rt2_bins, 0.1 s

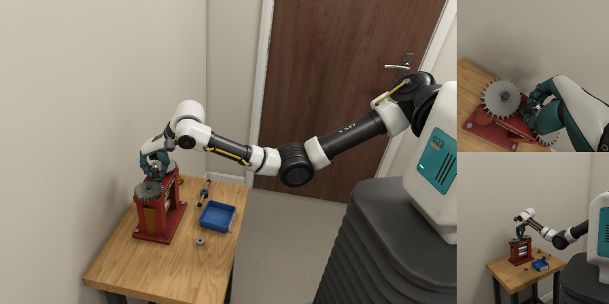R 653 -328 204, 0 0 -100, 93 -36 0, 15, tips 15 31 124, 23 62 125, 5 60 123, -9 40 64, -21 39 57. Base. Camera 580 413 789, -15 -81 -57, -99 16 4

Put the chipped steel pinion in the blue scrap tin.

0 128 128 133 128 129 128 255 128 126 129 128 128 128 128 129 129 128 128 128 128 129 127 128 128 128
